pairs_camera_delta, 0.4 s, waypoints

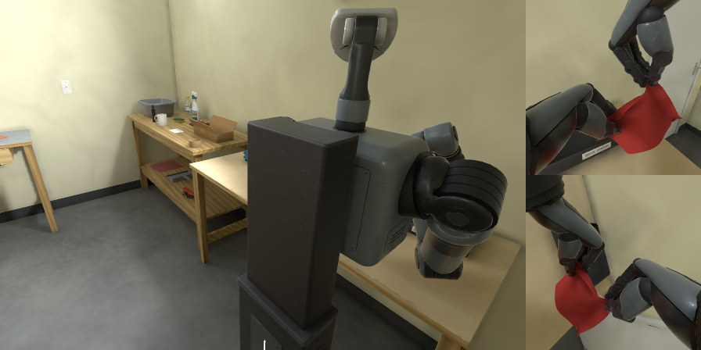R 627 51 886, 37 93 1, 53 -22 82, 0, tips 17 33 123, 23 47 124, 6 45 124, -13 47 121. L 588 106 962, 50 85 -17, -84 42 -35, 0, tips 17 -37 125, 24 -53 125, 6 -53 126, -13 -48 121. Base. Camera 1448, 2 -92 -40

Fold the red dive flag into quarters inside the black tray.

R: position x=+2 y=+8 z=+8 rotation rx=+9.6 ry=-2.6 rz=+7.7 thumb thumb_x=+4 thumb_y=+32 thumb_z=-15 index index_x=-1 index_y=-20 index_z=-10 middle middle_x=+0 middle_y=-8 middle_z=-5 ring ring_x=+0 ring_y=+0 ring_z=+0 | L: position x=-11 y=-13 z=+15 rotation rx=+9.3 ry=-3.2 rz=+7.7 thumb thumb_x=+6 thumb_y=-40 thumb_z=-21 index index_x=-2 index_y=+24 index_z=-12 middle middle_x=+0 middle_y=+14 middle_z=-7 ring ring_x=-1 ring_y=+0 ring_z=+0 | base forward=+0 left=+0 turn_left=+0.0
